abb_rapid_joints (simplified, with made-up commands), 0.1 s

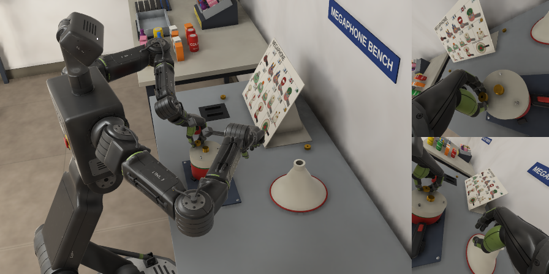R joints 59 75 -59 121 85 -46 -1, 448 -223 202, 14 15 -98, 70 68 21, 19, tips 15 30 124, 24 64 125, 6 64 125, -10 40 66, -21 39 59. L joints 89 13 -105 123 52 -102 130, 373 15 119, 0 0 -100, -95 -31 0, 18, tips 15 -26 124, 24 -60 125, 6 -59 125, -10 -40 66, -21 -39 59. Torso joints 452. Base. Camera -138 -1291 1163, 31 74 -59, 89 -44 -8
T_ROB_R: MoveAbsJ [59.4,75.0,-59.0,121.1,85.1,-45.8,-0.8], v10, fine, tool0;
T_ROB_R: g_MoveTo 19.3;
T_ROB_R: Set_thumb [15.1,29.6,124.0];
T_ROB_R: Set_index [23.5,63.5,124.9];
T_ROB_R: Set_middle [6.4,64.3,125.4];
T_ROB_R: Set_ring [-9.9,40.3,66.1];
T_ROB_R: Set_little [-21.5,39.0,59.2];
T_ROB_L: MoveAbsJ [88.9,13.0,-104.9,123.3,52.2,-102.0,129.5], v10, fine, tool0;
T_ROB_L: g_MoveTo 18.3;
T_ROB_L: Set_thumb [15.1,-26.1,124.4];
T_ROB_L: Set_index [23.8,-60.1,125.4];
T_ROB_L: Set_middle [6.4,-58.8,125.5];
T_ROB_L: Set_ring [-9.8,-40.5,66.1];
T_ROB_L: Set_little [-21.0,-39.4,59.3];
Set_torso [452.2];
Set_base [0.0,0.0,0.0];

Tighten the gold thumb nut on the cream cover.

T_ROB_R: MoveAbsJ [59.4,75.0,-59.1,121.2,84.9,-45.7,-0.7], v10, fine, tool0;
T_ROB_R: g_MoveTo 19.7;
T_ROB_R: Set_thumb [15.4,29.3,124.0];
T_ROB_R: Set_middle [6.4,64.2,125.4];
T_ROB_R: Set_ring [-9.9,40.4,66.2];
T_ROB_R: Set_little [-20.7,38.7,58.6];
T_ROB_L: MoveAbsJ [92.0,18.6,-108.6,128.2,45.7,-89.4,114.9], v300, fine, tool0;
T_ROB_L: g_MoveTo 1.2;
T_ROB_L: Set_thumb [16.5,-46.4,118.9];
T_ROB_L: Set_index [21.8,-49.8,121.9];
T_ROB_L: Set_middle [5.4,-52.4,121.6];
T_ROB_L: Set_ring [-9.8,-40.5,63.6];
T_ROB_L: Set_little [-21.0,-39.4,56.3];
